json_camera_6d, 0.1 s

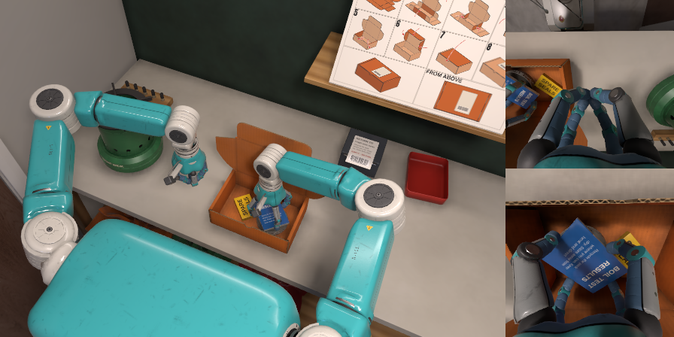R 45 115 1202, 0 61 79, -34 -74 57, 99, tips 0 -60 122, 39 0 123, 0 53 123, -45 0 123. L -161 30 1147, -1 60 80, -94 27 -21, 5, tips 0 9 122, 6 0 122, 0 -9 122, -6 0 122. Base. Camera 1945, 1 -60 -80
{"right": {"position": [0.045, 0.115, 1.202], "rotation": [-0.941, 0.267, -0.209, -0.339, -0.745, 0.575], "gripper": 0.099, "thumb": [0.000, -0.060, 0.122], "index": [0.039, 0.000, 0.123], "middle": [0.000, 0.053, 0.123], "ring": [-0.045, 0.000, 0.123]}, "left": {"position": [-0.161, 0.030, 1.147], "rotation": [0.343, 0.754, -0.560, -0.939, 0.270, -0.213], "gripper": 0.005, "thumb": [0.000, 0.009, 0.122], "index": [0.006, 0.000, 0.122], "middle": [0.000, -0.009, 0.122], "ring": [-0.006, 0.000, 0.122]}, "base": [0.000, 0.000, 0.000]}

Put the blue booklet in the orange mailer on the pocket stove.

{"right": {"position": [0.045, 0.124, 1.213], "rotation": [-0.941, 0.267, -0.209, -0.339, -0.746, 0.573], "gripper": 0.084, "thumb": [0.001, -0.043, 0.123], "index": [0.018, 0.005, 0.117], "middle": [0.006, 0.028, 0.120], "ring": [-0.039, 0.005, 0.123]}, "left": {"position": [-0.162, 0.030, 1.147], "rotation": [0.343, 0.754, -0.559, -0.939, 0.270, -0.213], "gripper": 0.000, "thumb": [0.000, 0.008, 0.122], "index": [0.004, 0.000, 0.121], "middle": [0.000, -0.006, 0.121], "ring": [-0.004, 0.000, 0.121]}, "base": [0.000, 0.000, 0.000]}
